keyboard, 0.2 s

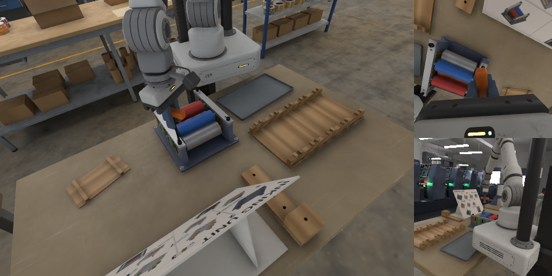R -121 359 402, 0 100 1, -48 0 -88, 17. Base. Camera 552, -7 73 68, 100 9 0

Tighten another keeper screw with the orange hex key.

> e23 x17
